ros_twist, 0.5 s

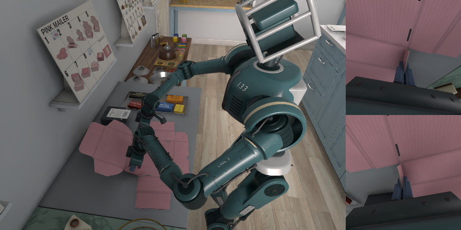R 530 -108 55, 32 -1 -95, 0 100 -1, 2. L 531 116 56, 32 1 -95, 0 100 1, 2. Base. Camera 338 769 869, 2 -78 -62, -100 -3 0

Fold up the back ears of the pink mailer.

right_twist: {linear: {x: -0.064, y: -0.002, z: 0.010}, angular: {x: 0.02, y: -1.15, z: 0.00}}
right_gripper: {position: 0.000}
left_twist: {linear: {x: -0.067, y: -0.003, z: 0.011}, angular: {x: -0.03, y: -1.16, z: 0.00}}
left_gripper: {position: 0.000}
cmd_vel: {linear: {x: 0.000, y: 0.000}, angular: {z: 0.000}}
